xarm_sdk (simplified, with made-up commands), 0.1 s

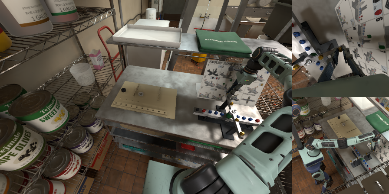R 632 -285 143, 4 0 -100, 99 -13 4, 17. Base. Camera -4 154 678, 65 16 -75, 24 -97 0
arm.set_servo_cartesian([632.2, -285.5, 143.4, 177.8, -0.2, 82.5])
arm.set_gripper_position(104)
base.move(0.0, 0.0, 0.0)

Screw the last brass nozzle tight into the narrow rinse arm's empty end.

arm.set_servo_cartesian([632.3, -285.6, 143.5, 177.8, -0.2, 77.0])
arm.set_gripper_position(2)
base.move(0.0, 0.2, 0.0)
